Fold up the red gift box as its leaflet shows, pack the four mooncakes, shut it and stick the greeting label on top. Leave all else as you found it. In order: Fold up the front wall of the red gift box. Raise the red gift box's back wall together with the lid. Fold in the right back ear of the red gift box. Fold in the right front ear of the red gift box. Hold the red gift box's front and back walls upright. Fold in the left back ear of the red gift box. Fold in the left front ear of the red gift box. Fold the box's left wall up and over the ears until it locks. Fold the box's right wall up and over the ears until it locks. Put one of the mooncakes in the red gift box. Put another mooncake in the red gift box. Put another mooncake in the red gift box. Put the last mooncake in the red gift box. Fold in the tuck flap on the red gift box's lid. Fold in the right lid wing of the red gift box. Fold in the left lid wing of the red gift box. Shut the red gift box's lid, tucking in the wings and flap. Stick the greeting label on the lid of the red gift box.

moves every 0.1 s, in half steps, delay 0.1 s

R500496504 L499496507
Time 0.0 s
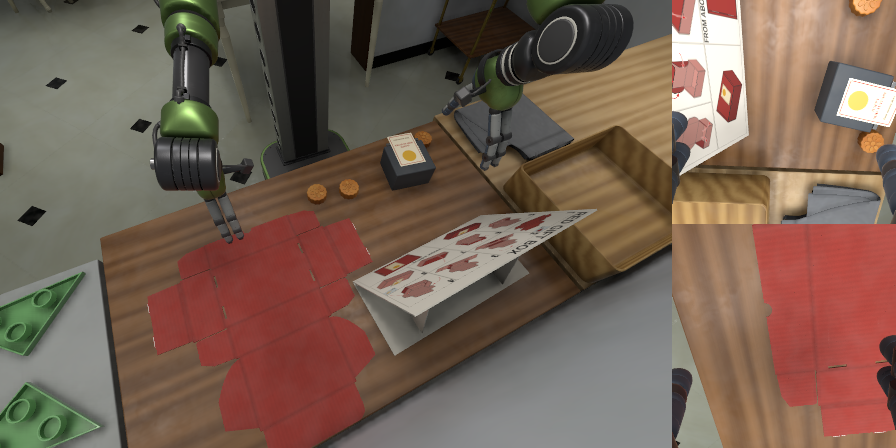C562 R441639336500600500538500407126t500425646i512574647m488574647e439554401 L566607359500600500462500592126t500575645i512426647m488426647e555511418

L498498508
L495504507498504501500
L490512506497508499500
L482526505495516498500
L472538504492522498500
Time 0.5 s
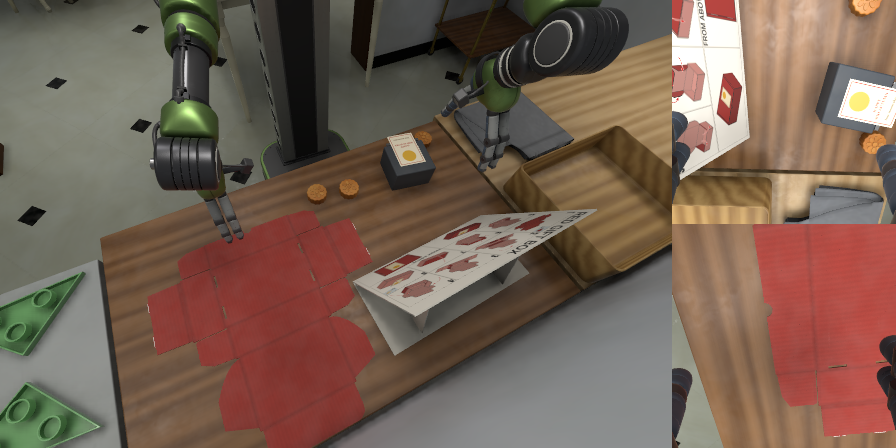C562 R441639336500600500538500407126t500425646i512574647m488574647e439555401 L565608359500600500464500593126t500575645i512426647m488426647e555513419

L462552506490530499500e469572518
L454562508489538497500e459594530
L446574514489546497500e452614545
L439580523488552495500e446616551
L433584531488556495500e445614561
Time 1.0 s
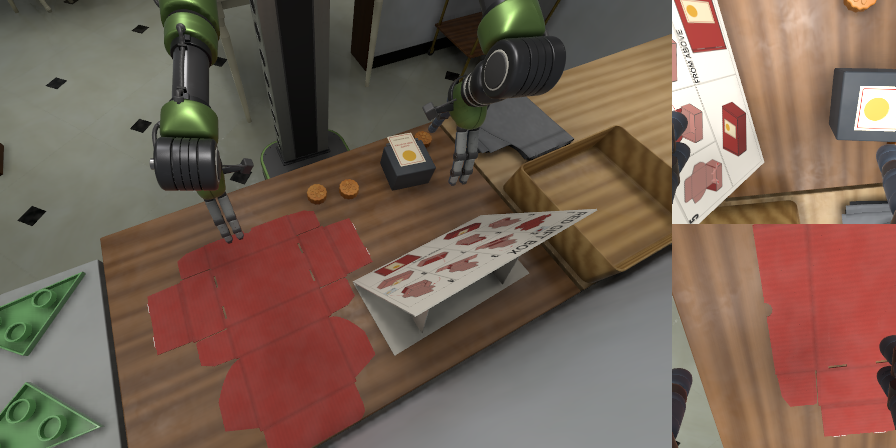C562 R441639336500600500538500407126t500425646i512574647m488574647e439554401 L557620358501600494487506599126t500575645i512426647m488426647e548526423

L427584541488560495500
L427582553488564495500
L426580565490568494500
L429574577492568493500
L433566589495568491500
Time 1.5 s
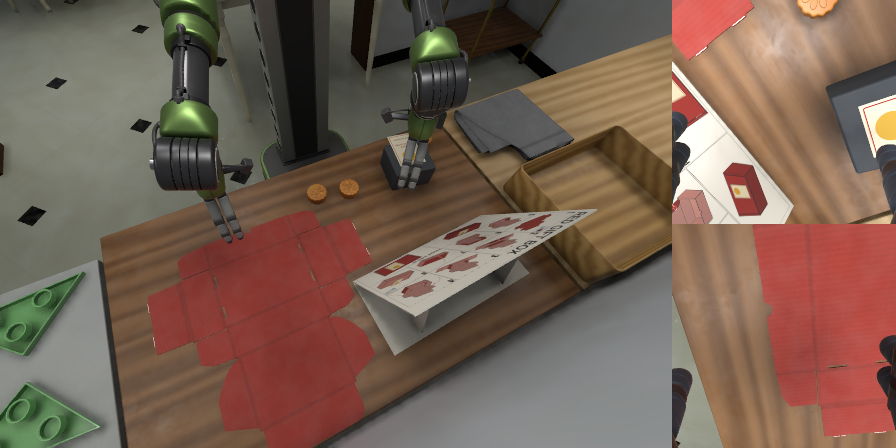C562 R441639336500600500538500407126t500425646i512574647m488574647e439555401 L543636367500599487529513595126t500575645i512426647m488426647e537550438

L440556601497568490500
L448544607499566489500
L456534612499564489500
L465522612500560488500
L474514612502556487500
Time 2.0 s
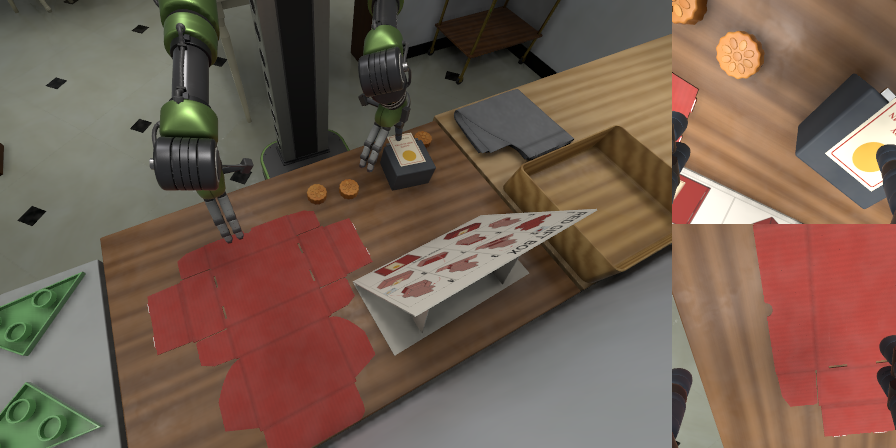C562 R441639336500600500538500407126t500425646i512574647m488574647e439554401 L532646386500599485568511573126t500575645i512426647m488426647e530569463

L481506605503550489500
L489500598503544489500
L495494585503538489500
L497492573502532492500
L500490557502524492500
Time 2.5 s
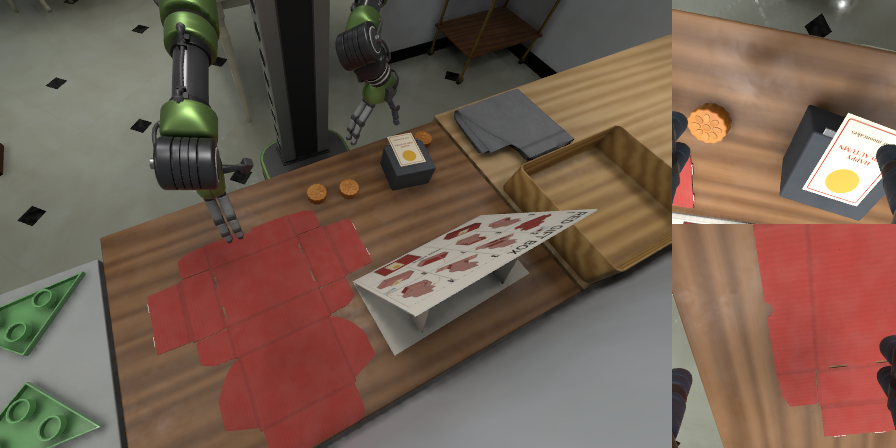C562 R441639336500600500538500407126t500425646i512574647m488574647e439554401 L529647405503599486588504547126t500575645i512426647m488426647e530577486

L501492543502518495500
L501494527
hold
hold
hold
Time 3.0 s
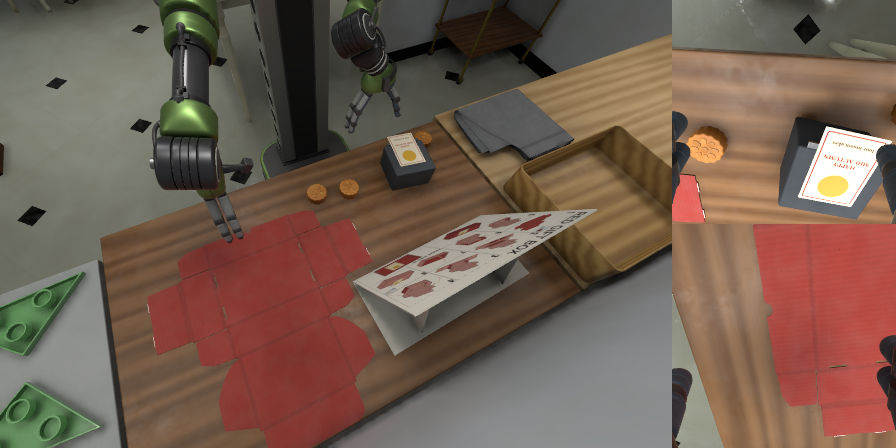C562 R441639336500600500538500407126t500425646i512574647m488574647e439554401 L529646411504599487592501538126t500575645i512426647m488426647e532579495

hold
hold
L502498503
L501498506
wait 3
R512502509483492503500t500502500i500498500m500498500
R523506517466486505500t500511500i500489500m500489500
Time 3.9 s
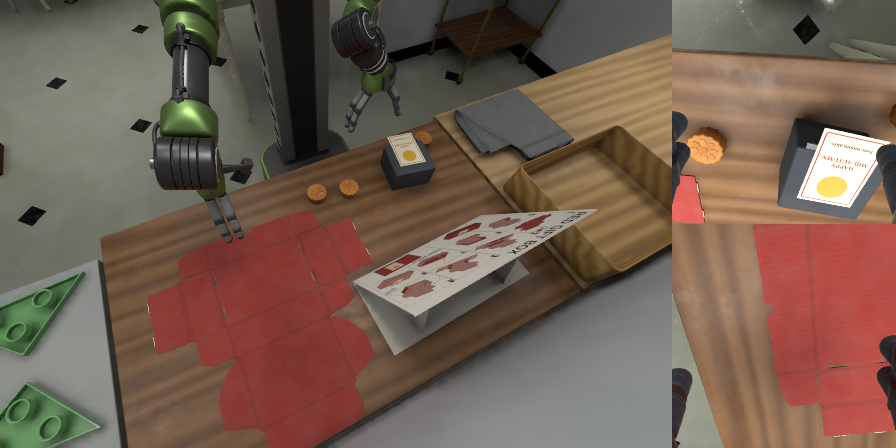C562 R441639336500600500538500407126t500425646i512574647m488574647e439554401 L529646412504599487592501538126t500575645i512426647m488426647e532579495

R535508533453480506500t500512500i500488500m500488500
R539502565451478507500t500511499i500490499m500490499 L502498503
R543496600457478509500t500503500i500499500m500499500
R540494636464478509500t500514501i500489501m500489501
R538494653470480508500t500505501i500496501m500496501
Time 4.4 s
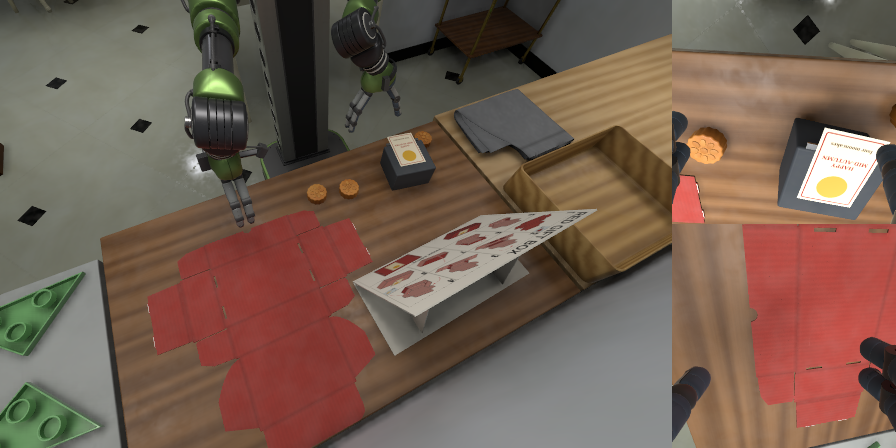C562 R447640342498597475549479415105t500439646i512561647m488561647e440571426 L529646412504599487592501538126t500575645i512426647m488426647e532579496

R534498658470482503500t500515501i500488501m500488501
R536500652469480497500t500495499i500502499m500502499
R537500642466478492500
R539500634463476487500
R539500630461476481500t500497499
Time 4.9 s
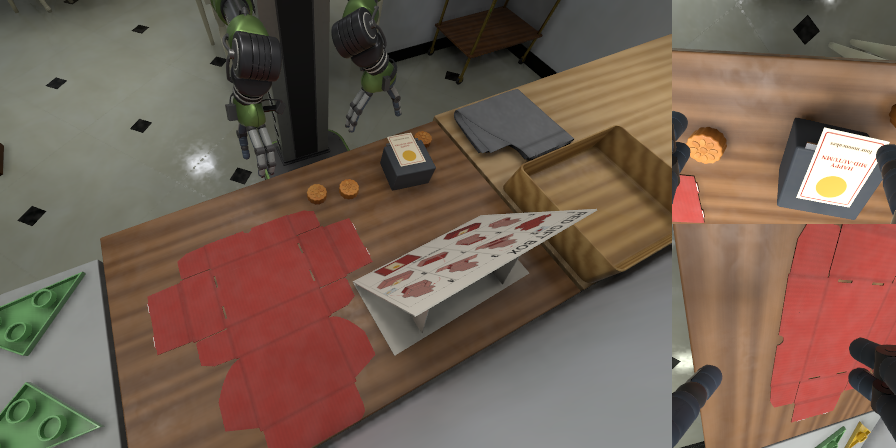C562 R454640371501589454560463429093t500444646i512555647m488555647e433580464 L529646412504599487592501538126t500575645i512426647m488426647e532579495

R540500627463476475500
R540502627465476471500i500501500m500501500
R540502627468476468500
R540504627472474463500
R540504627476474461500
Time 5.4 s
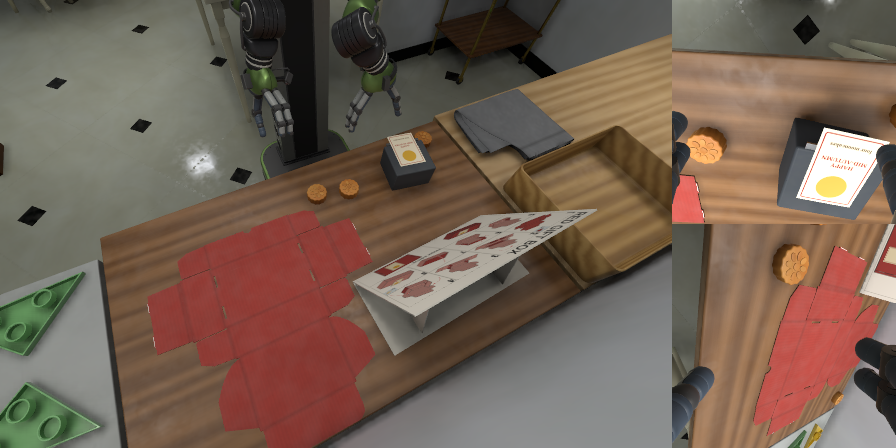C562 R463640395522574436562439451099t500441645i512557647m488557647e414574492 L529646412504599487592501538126t500575645i512426647m488426647e532579495

R540506624481474458500
R540506624487474457500
R538508619491474457500
R537510615497474458500
R533512603502474462500
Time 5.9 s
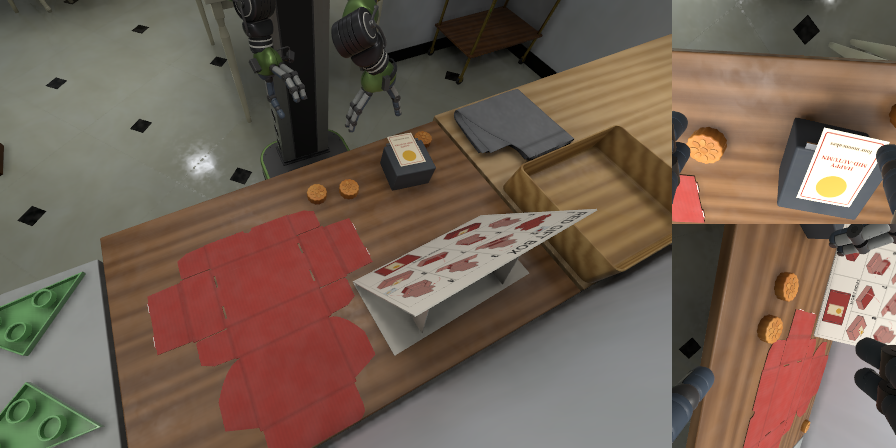C562 R471640418550555433549418470099t500441645i512557647m488557647e388562496 L529646412504599487592501538126t500575645i512426647m488426647e532579495

R531512591505476468500
R527512581506480469500
R521508562504484479500
R514506540504490486500
R506502519
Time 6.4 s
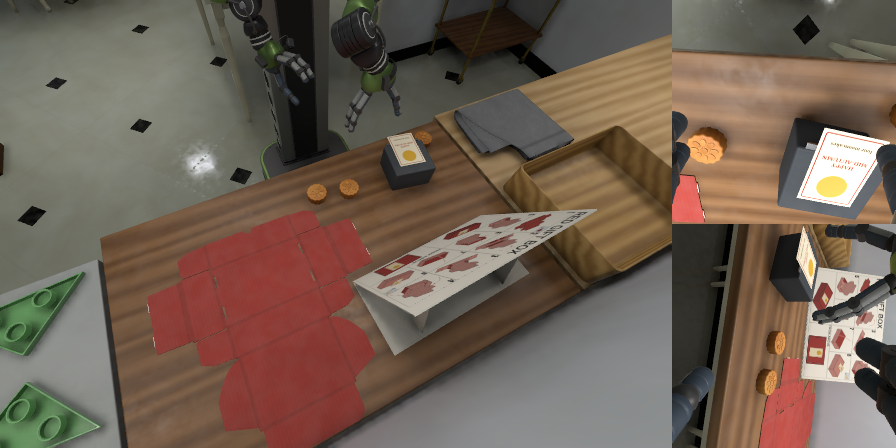C562 R478642436570542442534409475099t500441645i512557647m488557647e372557469 L529646412504599487592501538126t500575645i512426647m488426647e532579495

hold
hold
hold
hold
hold
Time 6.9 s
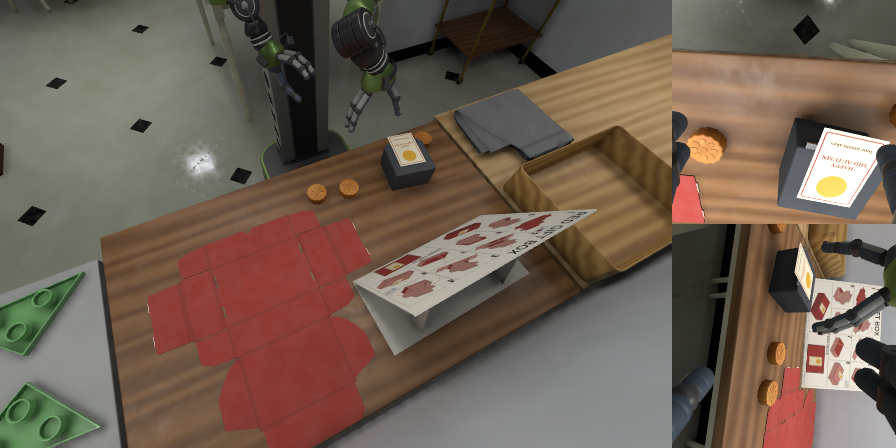C562 R478642438572541444532409474099t500441645i512557647m488557647e371557463 L529646412504599487592501538126t500575645i512426647m488426647e532579495

hold
R504500502
hold
hold
R502498503
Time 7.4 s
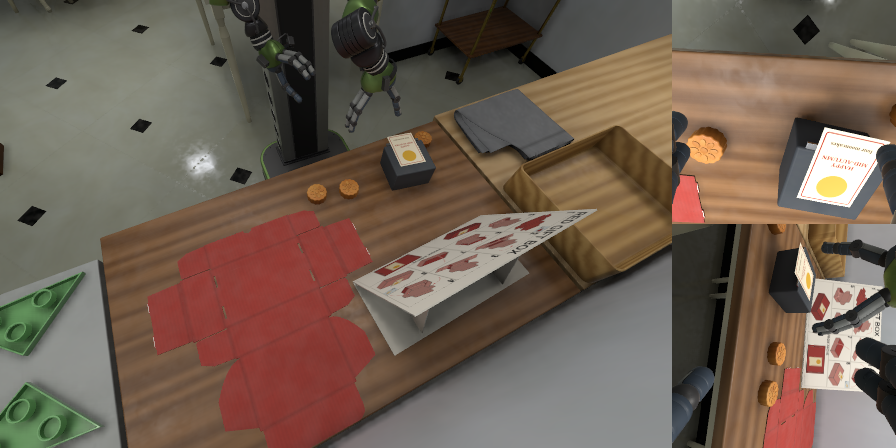C562 R479642438572541444532409474099t500441645i512557647m488557647e371557463 L529646412504599487592501538126t500575645i512426647m488426647e532579495

hold
hold
hold
B501499500
B503495500
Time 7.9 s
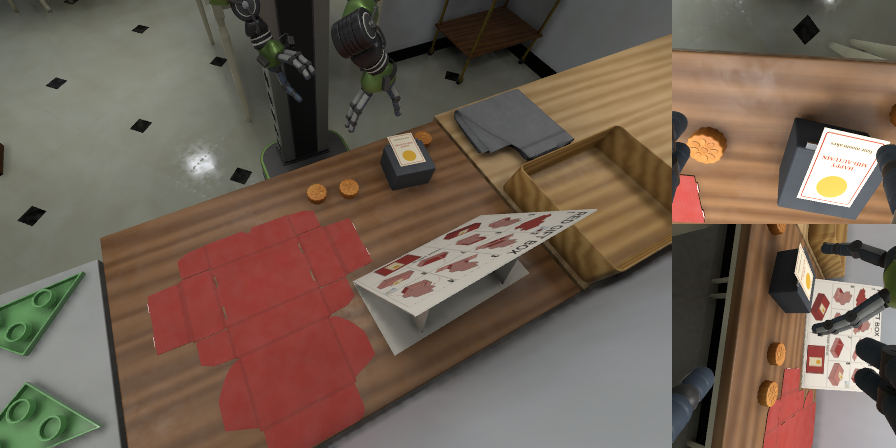C562 R479642438572541444532409474099t500441645i512557647m488557647e371557462 L529646412504599487592501538126t500575645i512426647m488426647e532579495

B508489500
B514481501
B521474501
R496502493500500500500 B526467501
B530461501
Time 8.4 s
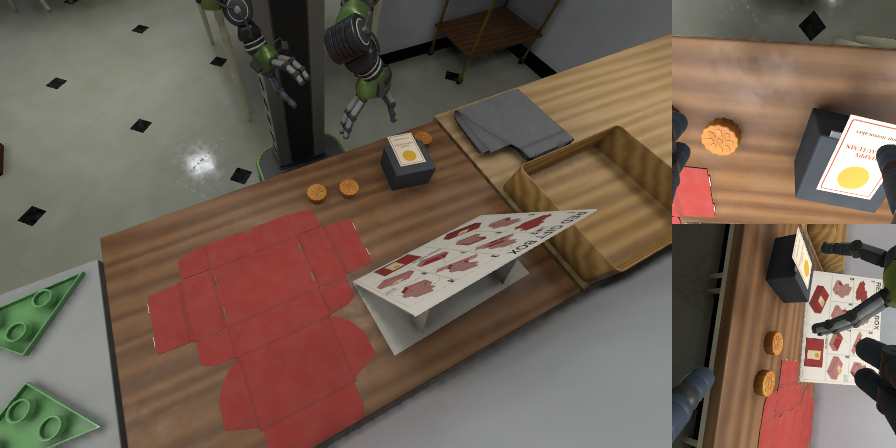C562 R474642430572541444532409475099t500441645i512557647m488557647e367557455 L524646403504599486592501539126t500575645i512426647m488426647e527579488

B534455502
B537451502
B540447502
B542444502
B544442502
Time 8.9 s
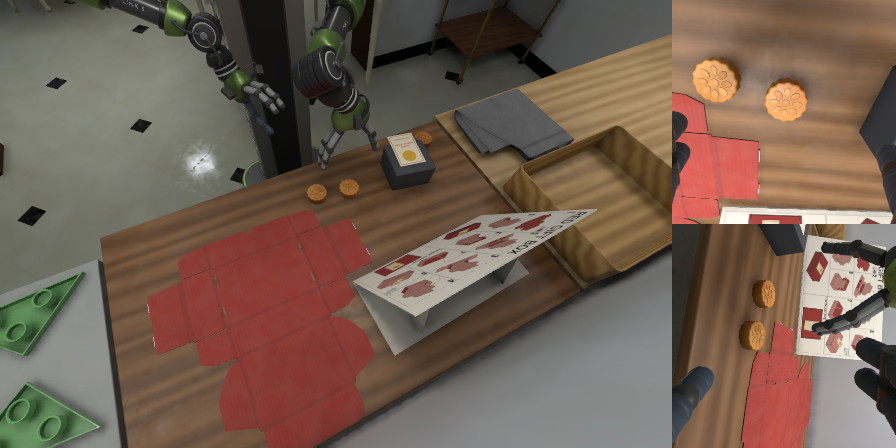C562 R458642402573541445532409475099t500441645i512557647m488557647e353557428 L509646376504599487592501539126t500575645i512426647m488426647e512579463

B545442502
B545442502
B544442502
B542444502
B540447502
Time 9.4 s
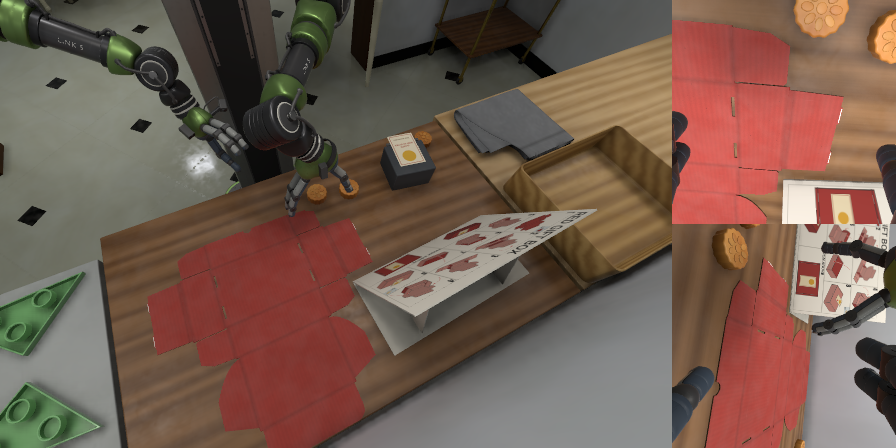C562 R440642369573541445533409475099t500441645i512557647m488557647e334557395 L490646343504599487592501540126t500575645i512426647m488426647e494579430

B537452502
B534456501
B530462501
B525467501
B519474501
